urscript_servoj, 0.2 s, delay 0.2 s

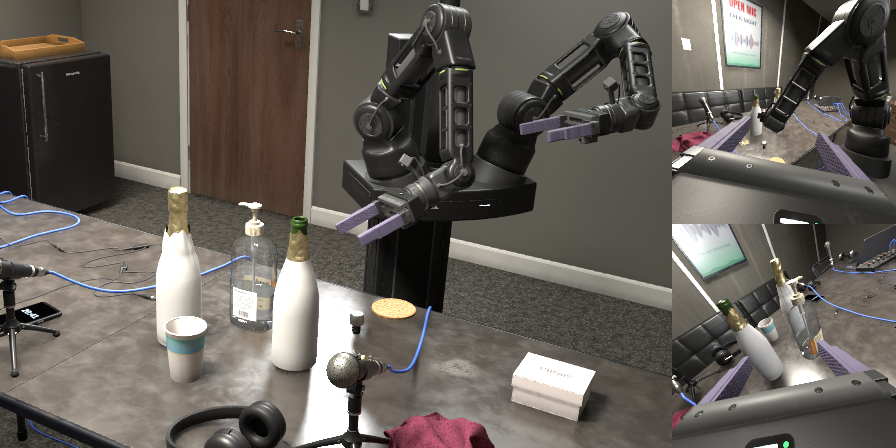R joints -46 45 -44 125 -74 60 -18, 450 -378 216, 14 -90 -40, -98 -9 -15, 110. L joints -88 -26 -93 127 40 63 58, 386 58 405, 1 -99 -17, -99 1 -11, 110. Torso joints 563. Camera 1956 -882 811, -90 28 -34, 28 96 5
servoj([-0.8034, 0.7778, -0.7666, 2.1874, -1.2949, 1.0539, -0.3094]) # right
rq_move(0) # right
servoj([-1.5410, -0.4461, -1.6192, 2.2187, 0.6938, 1.0919, 1.0059]) # left
rq_move(0) # left
set_torso([0.563])

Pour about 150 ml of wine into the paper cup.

servoj([-0.6743, 1.0605, -0.7676, 2.0390, -1.4588, 0.9877, -0.2283]) # right
servoj([-1.5395, -0.4459, -1.6176, 2.2194, 0.6942, 1.0922, 1.0054]) # left
